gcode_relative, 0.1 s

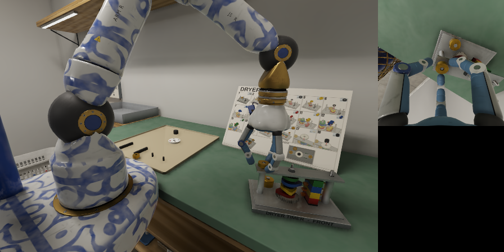R 334 -296 108, 0 0 -100, 19 -98 0, 38, tips 0 -27 147, 23 13 146, -23 13 146. Base. Camera -96 -367 320, 79 55 -29, 57 -82 0

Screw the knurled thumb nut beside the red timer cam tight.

G91 G1 X0.0 Y0.0 Z0.0 A0.0 B0.0 C0.0 S32.8
M100 (thumb) 0.0 2.4 0.0
M100 (index) -2.0 -1.0 0.0
M100 (middle) 2.0 -1.0 0.0
